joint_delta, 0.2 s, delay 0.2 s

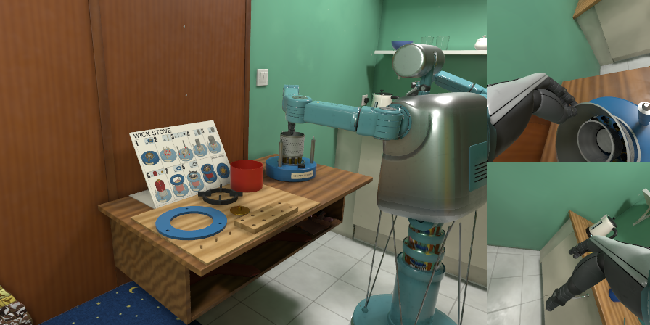R joints 74 98 -39 113 77 -84 44, 424 -521 283, 0 0 -100, 88 -48 0, 96, tips 15 -12 123, 21 106 124, 4 106 125. L joints 105 30 -86 73 91 -62 5, 644 121 200, -5 0 -100, -77 63 4, 0, tips 15 -41 123, 23 -51 125, 6 -51 124. Torso joints 243. Base. Camera -561 1283 538, 77 -56 -29, -58 -81 2

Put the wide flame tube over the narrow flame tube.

L498500499501499501501501t506459474i493523487m498520488 B500500500
